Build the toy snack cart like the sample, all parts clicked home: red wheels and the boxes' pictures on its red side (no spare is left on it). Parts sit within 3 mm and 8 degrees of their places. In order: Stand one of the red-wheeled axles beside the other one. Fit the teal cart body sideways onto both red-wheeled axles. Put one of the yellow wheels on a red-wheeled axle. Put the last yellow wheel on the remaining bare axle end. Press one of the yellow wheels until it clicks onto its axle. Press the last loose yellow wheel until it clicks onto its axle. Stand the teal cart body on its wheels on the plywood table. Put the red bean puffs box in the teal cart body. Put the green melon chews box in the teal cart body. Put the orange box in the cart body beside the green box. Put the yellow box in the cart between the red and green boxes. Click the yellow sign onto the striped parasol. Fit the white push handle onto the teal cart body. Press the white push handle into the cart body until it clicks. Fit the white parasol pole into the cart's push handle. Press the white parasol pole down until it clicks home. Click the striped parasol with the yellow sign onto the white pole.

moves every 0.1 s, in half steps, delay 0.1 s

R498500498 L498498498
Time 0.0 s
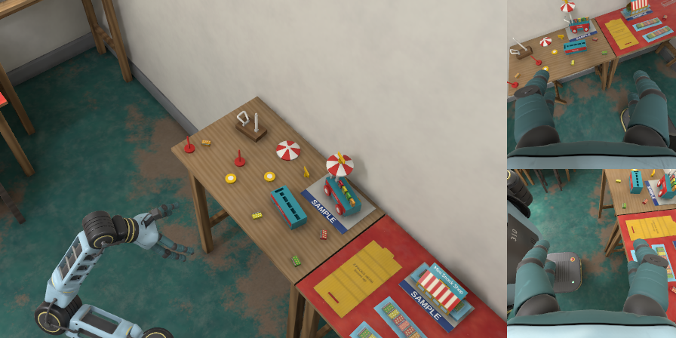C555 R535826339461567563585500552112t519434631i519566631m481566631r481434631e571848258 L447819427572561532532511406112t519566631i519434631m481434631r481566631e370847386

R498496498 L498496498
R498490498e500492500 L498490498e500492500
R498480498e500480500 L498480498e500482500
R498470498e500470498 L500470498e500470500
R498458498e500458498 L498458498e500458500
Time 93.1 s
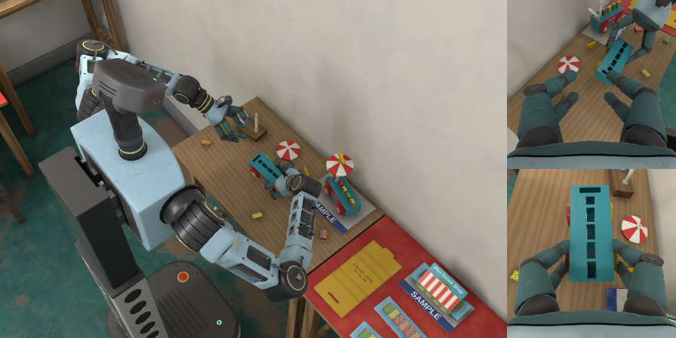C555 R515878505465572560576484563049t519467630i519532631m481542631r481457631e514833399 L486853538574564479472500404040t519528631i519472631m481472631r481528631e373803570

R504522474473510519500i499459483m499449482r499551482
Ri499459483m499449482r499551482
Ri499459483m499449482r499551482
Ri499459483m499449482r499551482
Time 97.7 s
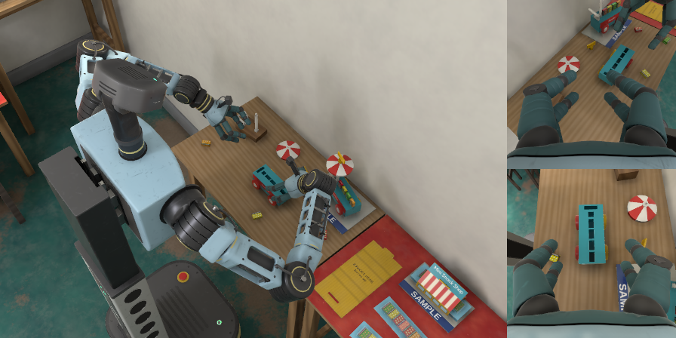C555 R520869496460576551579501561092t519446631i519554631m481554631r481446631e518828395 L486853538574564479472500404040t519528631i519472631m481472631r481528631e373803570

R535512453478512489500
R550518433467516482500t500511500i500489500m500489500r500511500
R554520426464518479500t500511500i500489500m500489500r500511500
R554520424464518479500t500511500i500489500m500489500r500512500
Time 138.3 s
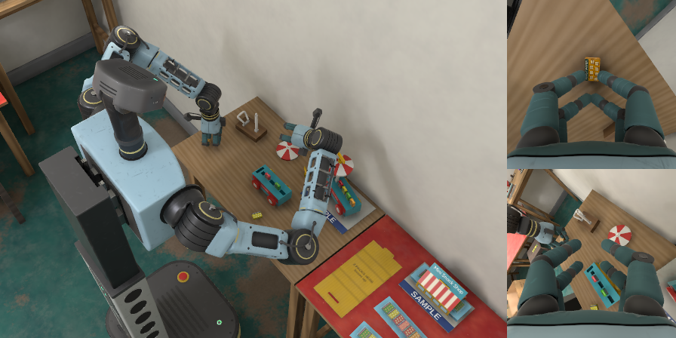C555 R525844524463566565586550498026t519479631i519521631m481521631r481479631e522826418 L460887556500600500510500599014t519515629i519485630m481494627r481506627e396794573

L500488500500376500500e498504500
L498496500500360500500e498504500
L498498498502356500500
L498500498502354500500
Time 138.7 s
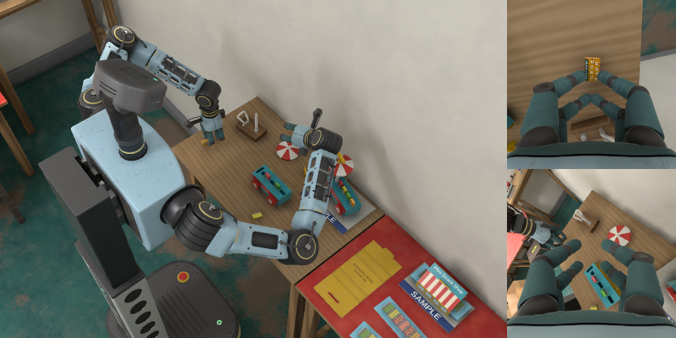C555 R525844525463566565587550498026t519479631i519521631m481521631r481479631e522826418 L460885556500600500442500582014t519515629i519485630m481494627r481506627e395794573

L498500498500354500500e498508500
L498500500500354500500
L498498500500354500500
L498498500500352500500
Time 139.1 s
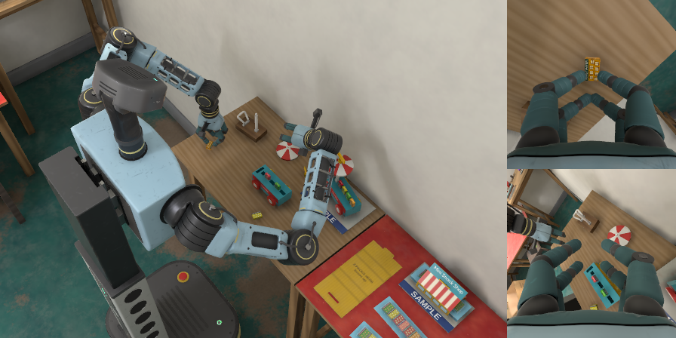C555 R525844525463566565587550498026t519479631i519521631m481521631r481479631e522826418 L460885556500600500400500504014t519515629i519485630m481494627r481506627e394796573

L500498498500352500500e498506500
L500500498500354500500
L500500498502354500500
L503498497500360498500
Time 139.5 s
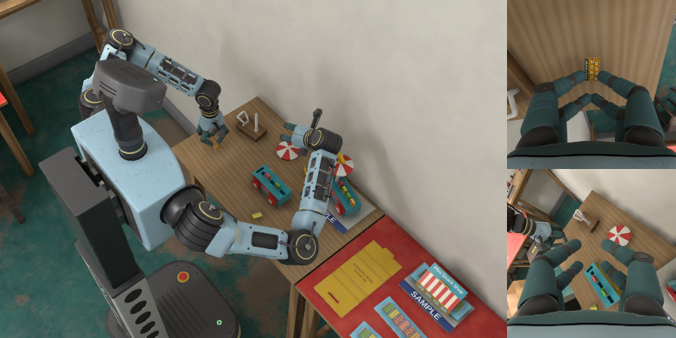C555 R525844524463566565587550498026t519479631i519521631m481521631r481479631e522826418 L460885556500600499422500437014t519515629i519485630m481494627r481506627e393797573

L522488484497392485500
L546476469494430472500
L563466459493462459500e492498500
L572462453494476456500
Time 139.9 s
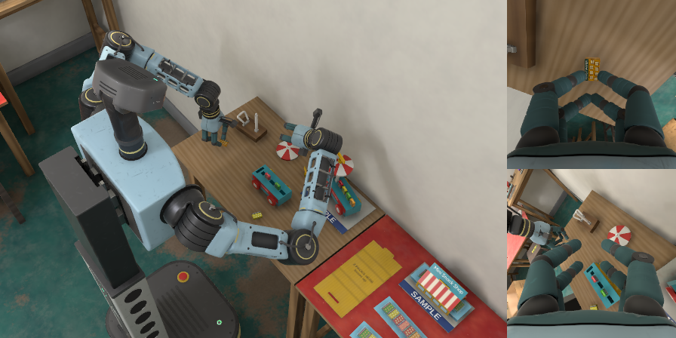C555 R525844525463566565587550498026t519479631i519521631m481521631r481479631e522826418 L466883553512599499461504408014t519515629i519485630m481494627r481506627e392798573

L575462451494480454500
L577462450494482454500
L577462452493484451500
L577464452493484451500
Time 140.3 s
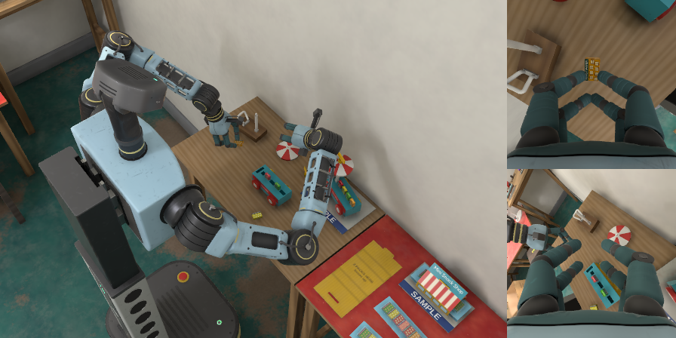C555 R525844524463566565587550498026t519479631i519521631m481521631r481479631e522826418 L479877545537593498473509404014t519515629i519485630m481494627r481506627e392799573

L577462452491484451500
L577464450488484452500e518528494
L575464449486486452500t500490497i500518492e520530492
L577464450486488452500
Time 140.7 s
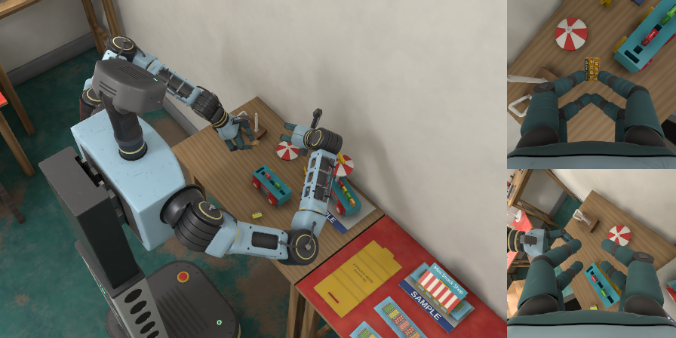C555 R525844524463566565587550498026t519479631i519521631m481521631r481479631e522826418 L494870537562578497486508401014t519515630i519485630m481494627r481506627e394804572

L577464452486488452500
L577464452486488452500
L577464452486486452500
L572466453488488454500
